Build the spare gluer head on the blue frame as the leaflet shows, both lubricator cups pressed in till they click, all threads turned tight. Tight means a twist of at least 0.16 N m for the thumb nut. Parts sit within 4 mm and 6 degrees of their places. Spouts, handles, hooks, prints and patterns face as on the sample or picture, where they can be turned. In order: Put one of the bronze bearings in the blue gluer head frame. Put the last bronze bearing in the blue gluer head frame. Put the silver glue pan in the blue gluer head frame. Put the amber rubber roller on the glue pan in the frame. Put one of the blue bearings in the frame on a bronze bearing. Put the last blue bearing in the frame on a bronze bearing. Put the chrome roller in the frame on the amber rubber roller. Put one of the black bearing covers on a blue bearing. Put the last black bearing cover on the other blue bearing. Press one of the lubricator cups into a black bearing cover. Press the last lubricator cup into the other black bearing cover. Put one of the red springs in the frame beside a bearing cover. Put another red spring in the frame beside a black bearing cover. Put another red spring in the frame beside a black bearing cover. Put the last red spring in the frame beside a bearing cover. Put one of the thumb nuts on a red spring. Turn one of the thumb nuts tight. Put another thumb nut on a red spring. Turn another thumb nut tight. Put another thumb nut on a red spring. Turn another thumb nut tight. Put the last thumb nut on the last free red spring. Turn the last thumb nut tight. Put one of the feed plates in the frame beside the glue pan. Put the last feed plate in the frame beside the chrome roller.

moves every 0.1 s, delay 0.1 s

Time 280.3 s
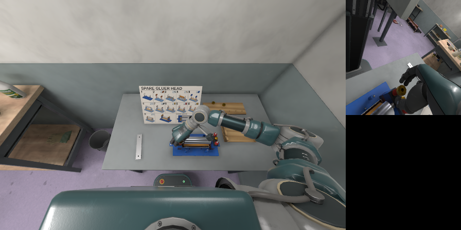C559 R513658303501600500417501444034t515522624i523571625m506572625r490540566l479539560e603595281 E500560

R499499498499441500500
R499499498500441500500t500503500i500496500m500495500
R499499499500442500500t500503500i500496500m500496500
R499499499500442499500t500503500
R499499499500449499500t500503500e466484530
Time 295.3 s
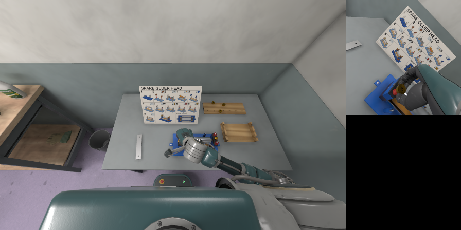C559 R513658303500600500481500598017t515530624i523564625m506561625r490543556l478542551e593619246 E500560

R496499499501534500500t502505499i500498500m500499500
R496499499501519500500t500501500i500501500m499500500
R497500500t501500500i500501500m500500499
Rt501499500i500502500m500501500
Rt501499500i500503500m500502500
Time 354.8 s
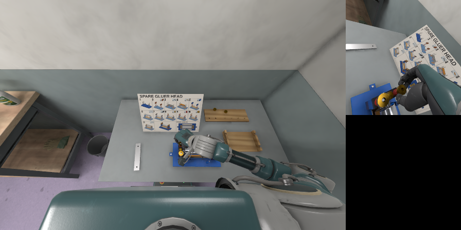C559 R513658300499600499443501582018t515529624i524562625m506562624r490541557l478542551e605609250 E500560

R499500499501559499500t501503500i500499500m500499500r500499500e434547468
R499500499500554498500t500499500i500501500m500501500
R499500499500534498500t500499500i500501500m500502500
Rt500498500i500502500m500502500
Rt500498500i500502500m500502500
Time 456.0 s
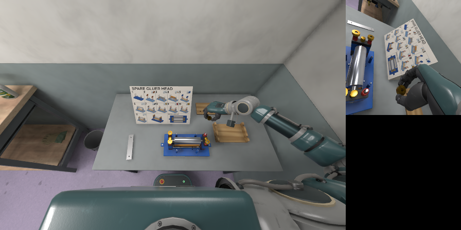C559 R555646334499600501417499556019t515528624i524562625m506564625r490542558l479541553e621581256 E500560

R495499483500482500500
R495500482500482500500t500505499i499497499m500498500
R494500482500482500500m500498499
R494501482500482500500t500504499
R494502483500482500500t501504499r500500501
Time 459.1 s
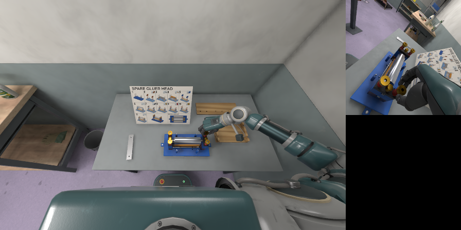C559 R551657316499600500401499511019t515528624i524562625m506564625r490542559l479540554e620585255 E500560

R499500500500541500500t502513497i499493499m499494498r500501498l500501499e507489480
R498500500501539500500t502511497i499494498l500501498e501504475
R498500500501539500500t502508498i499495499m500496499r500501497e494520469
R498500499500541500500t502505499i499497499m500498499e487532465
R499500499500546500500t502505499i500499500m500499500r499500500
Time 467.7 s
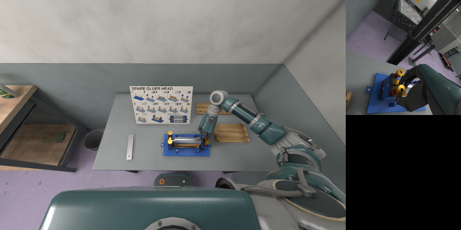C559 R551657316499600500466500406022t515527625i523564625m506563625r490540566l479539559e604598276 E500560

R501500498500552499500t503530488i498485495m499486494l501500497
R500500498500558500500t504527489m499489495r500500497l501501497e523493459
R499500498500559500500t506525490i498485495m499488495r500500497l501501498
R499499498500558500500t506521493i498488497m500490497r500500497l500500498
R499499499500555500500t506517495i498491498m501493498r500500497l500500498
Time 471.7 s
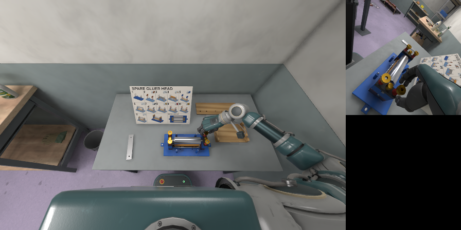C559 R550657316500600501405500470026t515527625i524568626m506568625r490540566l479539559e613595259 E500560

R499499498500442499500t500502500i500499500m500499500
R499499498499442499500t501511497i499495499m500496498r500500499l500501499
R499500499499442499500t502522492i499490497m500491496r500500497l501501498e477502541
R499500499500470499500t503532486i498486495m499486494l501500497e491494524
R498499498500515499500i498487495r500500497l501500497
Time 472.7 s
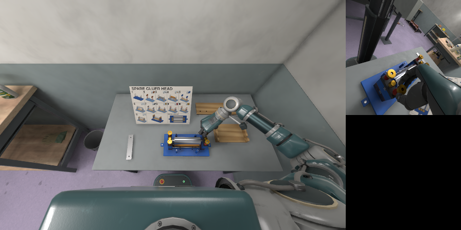C559 R550657316500600499407500463017t516531624i524562625m506563624r491540559l479539554e612594264 E500560

R498500500501556499500t499512497i499496499m500496499l500501498
R498500501501553499500t499508498i500499500m500499500e515480469
R498500501501550500500t500506499r499501499l500501499e506494468
R497499501501547501500t500505499i499500500m500499500r499502500l500501500e495516460
R497500500501548501500l500500501e477542450
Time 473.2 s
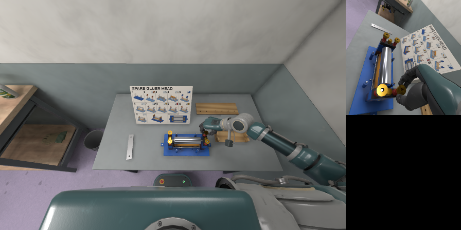C559 R550657317500600499416501554020t514529625i524563625m506564625r490541557l478541551e620586246 E500560

R498500499500551500500t503505499i500501500m500501500r500500502l500500502e461557447
R500500499500555499500t503503500i501500501m500501501r500499505l501499504
R500500500500557498500r500498508l501498507
R500500500500559498500t503503499
R500500499500559499500t504504499i500500499r500499503l500499503
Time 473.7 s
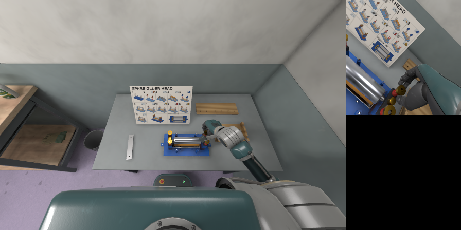C559 R550657317499600500504500600021t513527625i524564626m506564626r490540565l479539559e590619221 E500560

R499500499500559499500t504498499i500506499m500506499r500500501l500500501
R499501500500557499500t504495500i500508500m500508500e421532515
R498500500499526498500t503495499
R500500500499481498500t500496500i500503500e533489497
R502501499499451499500t498498500
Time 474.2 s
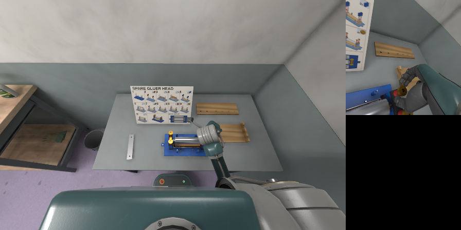C559 R551657317500600501562500578033t517523624i524571626m506571625r490540566l479539559e564632222 E500560

R502500498500443500500
R499499498500442501500e587446508
R496499499500441500500t500501500
R496500500500444500500
R497499500500448501500
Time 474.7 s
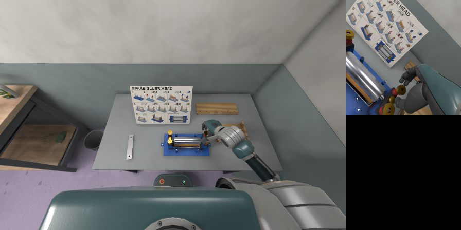C559 R550657317501600500466500594035t515522624i524571625m506572626r490540566l479539559e603610225 E500560

R499499500499452501500e537448542
R501499500500454500500
R500500500500455501500e506487529
R499499499500451501500
R498499498500446501500i500499500m500498500
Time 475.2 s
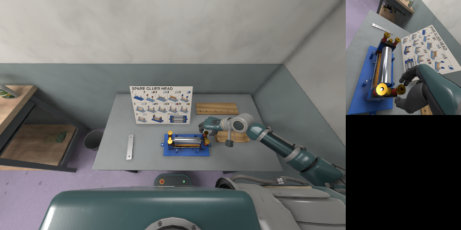C559 R551658316501600500407501538034t515522624i524572625m506572626r490540566l479539559e619589244 E500560

R498499499500443501500t500504500i500495500m500494500
R498499499499441500500
R498499498499441500500t500504500i500495500m500494500
R498499498499441500500t500504500i500496500
R499499498499442499500
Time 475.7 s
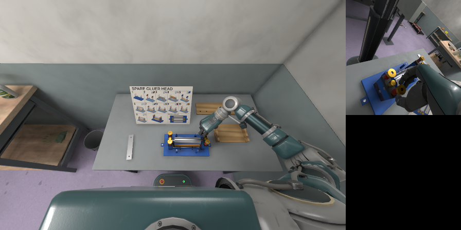C559 R551658316499600500426500432023t516527624i524565625m506564626r490540566l479539559e607599267 E500560

R499499499500443499500t500504499i500498499m500497499e478502539
R499499499500474499500t501515496i499492498m500492497r500500498l500500498
R499499499500519499500t502527490i498487496m499486494r500500497l501500497
R500500498500549499500t502529488i497485495m499485493r500500497
R500500498500557500500t502527489r500500497l501501497
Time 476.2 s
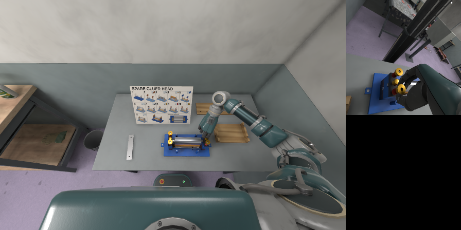C559 R551657316500600500443500418017t516530624i524563625m505561625r490540563l479539557e604599273 E500560

R499499499500558500500t503522492i498489496m500489495r500500497
R498499499500558500500t503517495i499492498m501492497r500500497l500500498e525481459
R498500500500557500500t502512497i499494499m501494498r500501497l500500498
R499500500500555500500t502509498i499496499m501496499l500501498
R499500499501553500500t502506499i499497499m500497499r500501498l500501498e513484465
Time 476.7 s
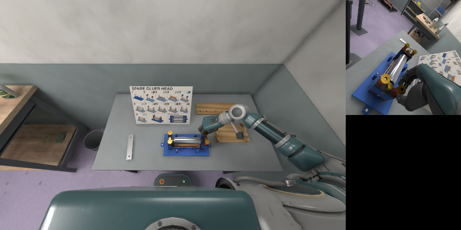C559 R550657316500600499400500506018t514529624i524562625m506561625r490541559l479540554e616592254 E500560

R498500499501551500500t502505499i499498499m500497499r500501499l500501499e501504460
R497500499501550500500t502503499i499499499m500498499e483532451
R498500499500552500500i499499500m500499500r500500502l500500502e466550446
R499501499500555499500t502503499r500500503l501499503
R500500499500557498500t503508498i500498500m500498499e434560456
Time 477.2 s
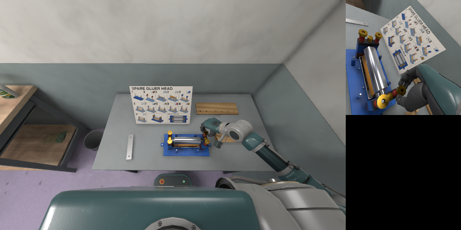C559 R550657317499600499453500588020t514527624i523563625m506562626r490541559l479541554e607606227 E500560

R500500499500558498500t503512497i500495499m500495498r500501500l501500500
R500501499500559499500r499501498l500501498
R500500499500559499500t502508499i499496499m500497499r500500498l500500499
R499500499499559499500t500502500i499499500m500499500r500499500l500499501e416535510
R498500500499553498500t500499500i500501500m500501500r500500502e446522525
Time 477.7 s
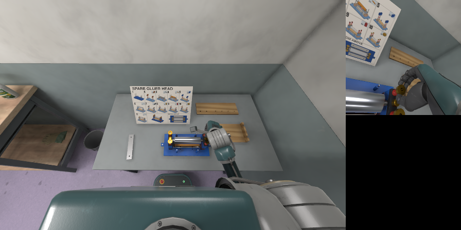C559 R551657317498600501543500590018t515529624i524563626m506561625r490542559l479541554e573628217 E500560

R498500500499533498500t500498500i500502500m500502500e477510522
Rt501498500i500502500m500502500r500500501
Rt501498500i500503500m500503500
R498500499500500500500t501494500i500507500m500508500r500499501l500500501
Rt501494500r500500502l500500502
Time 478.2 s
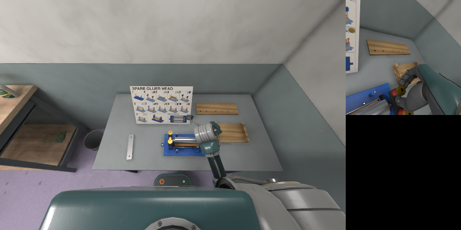C559 R551658317500600500574500567026t515525624i524566626m506565626r490541561l479540555e559633224 E500560

Rt500497500m500505500r500500502l500500503
Rt500501500r500500502l500500502
Rr500500502l500500502
R500500499r500500502
hold
Rr500499501
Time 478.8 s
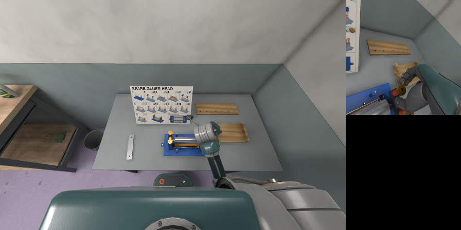C559 R551658317499600500574500567035t515522624i524572626m506572626r490541565l478540559e559633224 E500560

Rr500499501l501499501
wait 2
R499500500500486500500
R499500500500464500500e553483487
R500500500500448500500
R500499499500442500500
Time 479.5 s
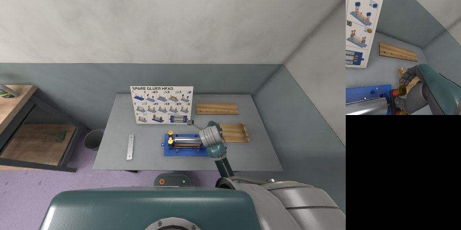C559 R552658317500600500549500587035t515522624i524572626m506572626r490540566l479539560e569631221 E500560

R498499500501441501500
R496499500501441501500
R496499500500444501500
R497499500500448501500
R499499500500452501500
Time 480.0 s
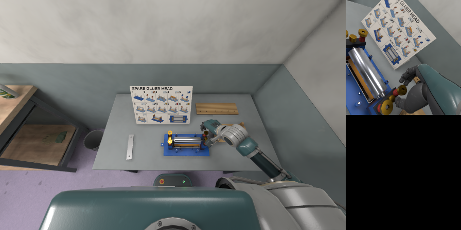C559 R550658316501600500451500587035t515522624i524572626m506572626r490540566l479539560e609604228 E500560

R501499500500455501500
R501498500500457501500
R499498499500455501500
R498499499500450501500
R498499499500445501500t500505500i500494500m500494500
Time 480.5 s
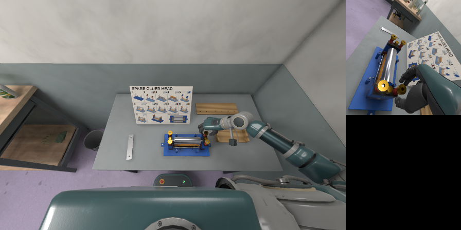C559 R551658316501600500403501524035t515522624i524572626m506572626r490540566l479539560e619589247 E500560

R498499499500442500500
R498499498499442500500t500504500i500494500m500494500
R498499498499442500500t500504500i500496500
R499499499500442499500t500503499i500497499m500498499
R499499499500441499500t501513496i499493497m500494497r500501498l500501498
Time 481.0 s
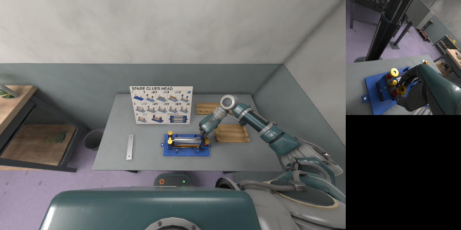C559 R551658316499600501437500423022t516527624i524564626m506564625r490540566l479539560e606599270 E500560

R499499499499462499500t502523492i498489496m499489495r500500497l501500497e488495529
R499499499499506499500t502530488i498484495m499486494l501500497
R499499499500542499500t501531487i497484494r500500497l501500497
R499499498500556500500i497482494m500488495r500500497
R499500499500558500500t503527490i497486495m500490496r500500497l500500498
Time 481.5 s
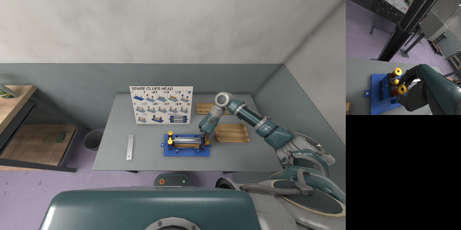C559 R551658316500600500425500433016t514530623i524562625m506561624r491540561l480539555e609596268 E500560

R499500499500559499500t504522493i498489497m500492497r499500497l500500498
R499500500500558499500t504516496i499492498m500494498l500500498
R499500500501555500500t504511497i499494498m500497499r500501497l500501498
R500500499501553500500t503507499i499496499m500498500l500501498
R499500499501550499500t502505499i499497499m500499500e508490468
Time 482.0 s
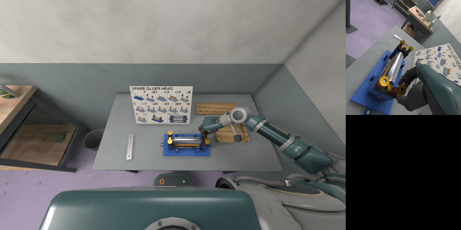C559 R551658316500600499402500518018t515530624i524563625m506562625r490540558l479540552e618589252 E500560

R498500499501547500500t502503499i499497499m500499500r499502500l500501500e496513462
R497501499501548500500t502502499i500498499m500500499r499501501l500501501e479540450
R499501499500551500500r500500503l500500502e462556446
R500500499500554499500t502506499i500498500l501499503
R500500499500557499500t503512497i499495499m500496499
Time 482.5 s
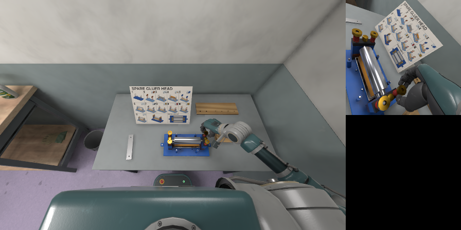C559 R550658316499600499451500587020t515528624i524563625m506563624r490541559l478541553e612600231 E500560

R500500499501559498500t504520494i498490497m500492497l501500500
R500500500500559498500t505525492i498487496m499489496r500501498l500501498
R500500500500559499500t502512497i499494498m500495498r500500499l500500499
R500500500500559499500t499499500i500501500m500501500r500500501l500500501e418533513
R499500500t499498500m500503500e461515514
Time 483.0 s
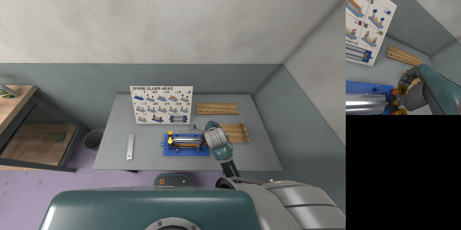C559 R551658317498600501550500587018t515529624i524563625m506561624r490541559l479540553e573628219 E500560

R499500500499490499500t500498500i500502500m500503500l500500501e520494500
R501501500499456499500t501498500i500502500m500502500
R501500499500443499500t501497500i500503500m500503500
R499499499500441500500t500495500i500507500m500506500r500500502l500500501
R497498500500441501500r500499503l501499503e588439521
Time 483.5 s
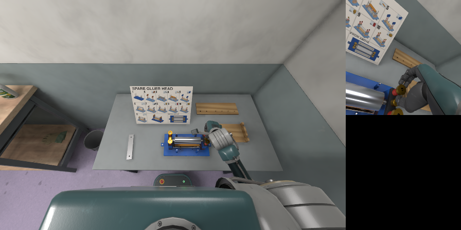C559 R551658317500600500512500599027t515525624i524566625m506566624r490541560l478540555e583624219 E500560

R496499500500443501500t500498500m500504501r500498503l501498503
R497499500500446501500r500499503l500499503
R499499500500450501500l500500502
R501499500501453501500e524462538
R500499500501455500500r500500501
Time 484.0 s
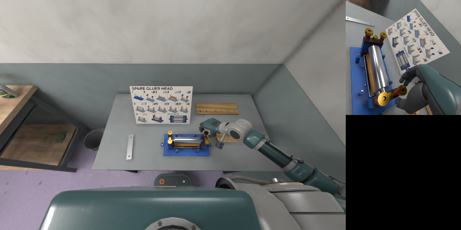C559 R550658316500600499425501566035t514522624i524572625m506571625r490540565l479539559e617594237 E500560

R499499499500452500500
R498499499500447501500m500499500
R497499499499443501500t501504500i500495500m500495500
R497499499499441501500m500495500
R498499499499441500500t500504500i500495500m500495500
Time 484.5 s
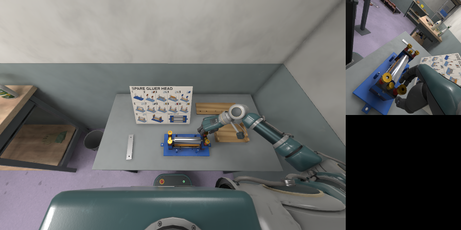C559 R551658316500600500405500470028t515525624i524568625m506567625r491540566l479539559e613596258 E500560

R499499498500441500500t500504500i500496500m500496500
R499499498500441499500
R499499498500442499500t500501500i499500500m500499500
R499499499499471499500t501508498i499496499m500496498r500500499l500500499e489499521
R499500499499515499500t502521494i498490497m500490496r500500498l500500498
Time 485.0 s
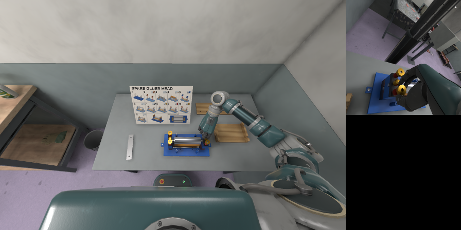C559 R551658315499600500464500407021t515528624i523565625m506563625r491540565l479539559e603600275 E500560

R500500499500546499500t503531487i498484494m499485493r500500497l501500497
R500500498500557499500t504530487i498484494m499487494r500500497
R499500498500559500500t505528489i498484495r500500497l501501497
R499500499500559500500t506524491i498486495m500489495r500500497
R499500499500558500500t506519494i498489497m500491497r500500497l500500498
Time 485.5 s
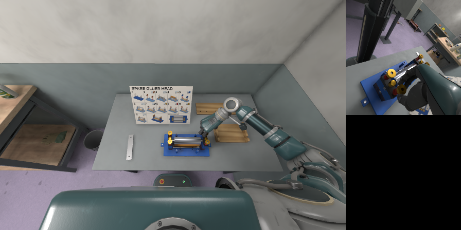C559 R551658316500600500407500464016t512531623i524562625m506561624r491540561l479540555e611597262 E500560

R499500499500558499500t506514496i498492498m500494498r499500497l500500498
R499500499500557499500t506510498i499494499m500496499l500500498e512487460
R498500499501555500500t505507498i499495498m500497499r500501498l500501498e496511452
R498501498501553500500t504504499i499496499m500499500e479535445
R499501498501553500500t503503499i499497499r500502500l500501500e464547446
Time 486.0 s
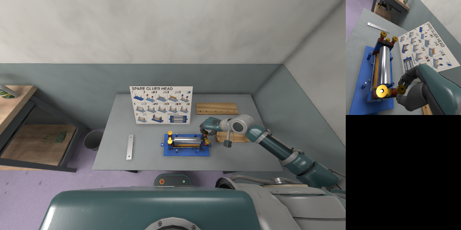C559 R550658316500600499419500559018t515529624i524563625m506561625r490540557l479540552e617593241 E500560

R499501498500554499500m500501500r499501502l500500502
R499501498500557499500t503506499m500499500
R500501499500559499500t503510498i499495499m500496499r500501500l501500500
R500500499500560499500t503515496i499492498m500494498l500500499
R500500499500559498500t502510497i499494498m500496498
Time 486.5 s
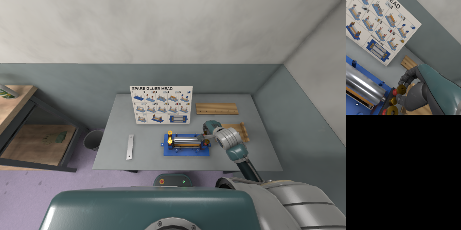C559 R551658317498600500504500600018t515529624i524563625m506561625r490542558l479541553e590619219 E500560

R499501499500559498500t500502500i500499500m500499500r500499500l500500501e422530512
R499500499500552499500t500499500i500501500m500502500r500499501e455518524
R500500499500532499500t500498500i500502500m500502500e483508520
R500500499t501497500i500502500m500502500
Rt501497500i500503500m500503500
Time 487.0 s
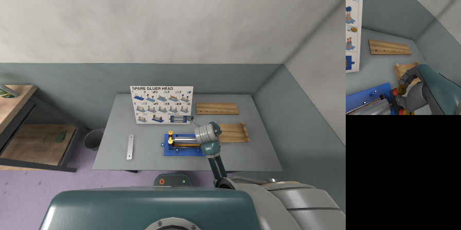C559 R552658316499600500574500567022t514527624i524565625m506563625r490541559l478541554e560633222 E500560

Rt501494500i500506500m500507500r500500502l500499501
Rt500496500m500507500r500498503l501498503
Rt500498500r500498503l501499504
R499500500500494500500r500499503l500500504
R500500501500473500500i500501500l500500502
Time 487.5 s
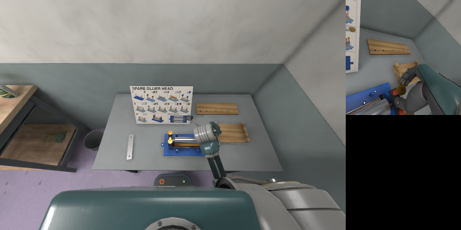C559 R551658317500600500572500569035t515522624i524571625m506572625r490539563l479539558e560633223 E500560

R500499500500453500500r500500502l500500502e570475486
R500499499501443500500
R499499500500442501500r500501502
R497499500500442501500
R496498500500442501500
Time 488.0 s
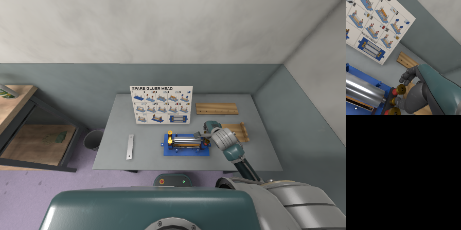C559 R551658317500600500487500599035t515522624i524572626m506572625r490540566l478539560e599614223 E500560

R496498500500446501500
R499499500500450501500
R500499500500454501500
R501499500500456501500
R500499499500456501500
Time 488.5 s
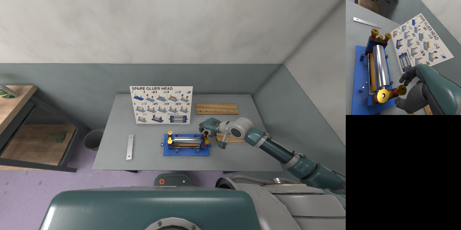C559 R550658316501600500419501559035t515522624i524572626m506572625r490540566l479539560e619590240 E500560

R498499499500452501500
R497498498500447501500t500502500i500497500m500497500
R497498499500443501500t500504500i500494500m500495500
R498499499499442500500t500504500m500495500
R499500499499442500500t500504500i500495500m500495500
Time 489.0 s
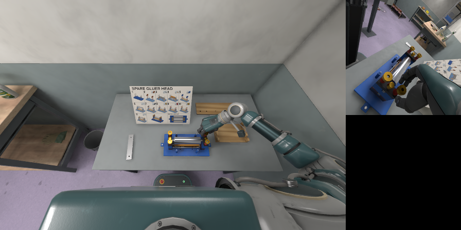C559 R550658316500600500407500462027t515525624i524567626m506567625r490540566l479539560e612596260 E500560

R499500498500442500500t500503500
R500499498500442499500t500503500
R499499499500449499500i499498499e482497537
R499499499500488499500t501513497i499493498m500494498r500500498l500500498
R499500499500530499500t502525491i498487496m499488495r500500497
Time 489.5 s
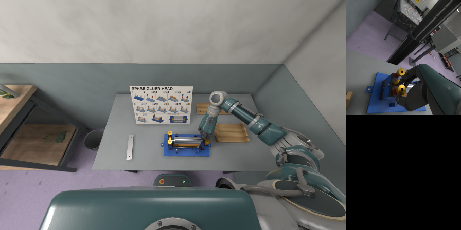C559 R551658316499600500466500406021t516528624i524564625m506564625r490540566l478539560e603599276 E500560

R500500498500553499500t502527489i498484494m499488494r500500497l501500497
R499499499500558500500t502519493i498489496m500494497r500500497
R499499499500558500500r500500497l501501498
R499499499500558500500t505517494i498491497r500500497l501501498
R499499500500556500500t505515496m500494498r500500497l500500498
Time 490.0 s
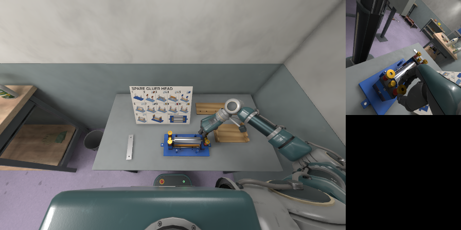C559 R551658316500600500404500471017t513530623i524562625m506562624r490540561l479540556e613594261 E500560

R499500500501554500500t504513497i498492498m500495499r500500497l500500498
R499500499501551500500t504512497i498493498m500496499l500500498e513482469
R498499499501548500500t503510497i498494498m500497499r499501498l500501498e503500466
R497500499500547500500t503508498m500498499l500501498e487528456
R497500499500550500500t502507498i499495499m500499499e469550447
